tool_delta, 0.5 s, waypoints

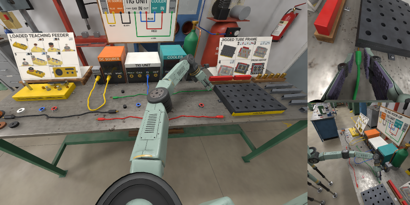R 381 462 639, 72 68 -7, 15 -26 -95, 24. Base. Camera 501, 0 70 72, 100 0 0

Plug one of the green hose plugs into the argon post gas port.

R492500511500500500500 B500500500
